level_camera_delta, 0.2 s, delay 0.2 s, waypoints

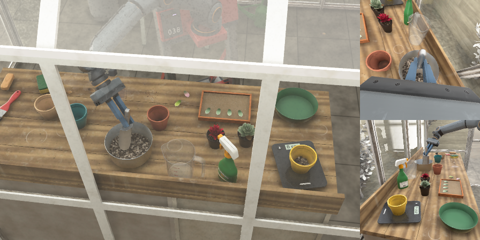R -252 1356 1125, 49 71 -51, -60 -14 -78, 17. Camera 1522, -3 77 64, 100 4 0

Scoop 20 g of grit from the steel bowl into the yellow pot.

R537498486496499490483
